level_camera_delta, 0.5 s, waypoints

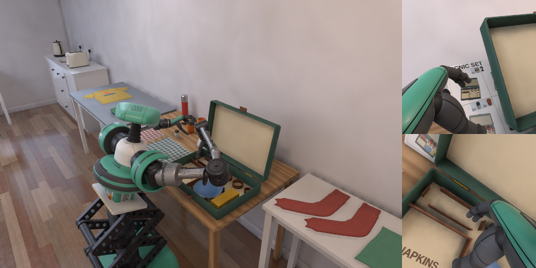R 8 840 1331, -29 95 -11, 74 30 61, 80, tips 14 -1 124, 24 94 126, 7 94 126, -10 40 66, -21 39 60. L -74 788 1595, 82 57 -10, -55 71 -45, 84, tips 15 3 124, 24 -96 125, 6 -96 125, -10 -40 66, -21 -39 59. Base. Camera 973, 0 47 88, 100 1 0

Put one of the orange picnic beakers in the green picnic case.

R500500501500500500501t500501500i500500500m500500500r500500500l501500499 L500500501500500500500t500500500i500500500m500500500r500500500l500500500 B536647498
